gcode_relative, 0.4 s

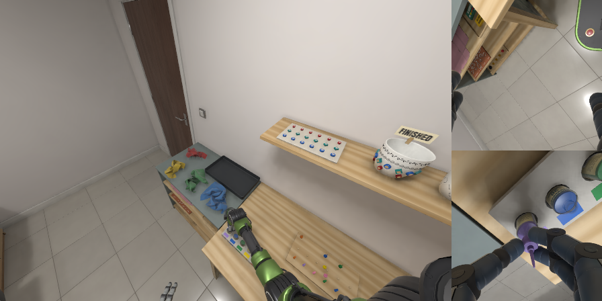R 525 -42 870, -9 10 -99, -98 -18 7, 5, tips 0 -11 144, 12 10 147, -12 12 147. L 166 212 1011, 48 -5 -88, -87 8 -48, 126, tips 0 75 145, 12 -74 147, -12 -74 147. Base. Camera 116 -3 1845, 76 -3 -65, -4 -100 0

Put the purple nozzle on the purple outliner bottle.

T1 G91 G1 X-0.9 Y0.1 Z-1.9 A0.0 B0.0 C0.0 S0.0
T1 M100 (middle) 0.0 -1.1 -1.0
T2 G91 G1 X-0.4 Y0.0 Z0.1
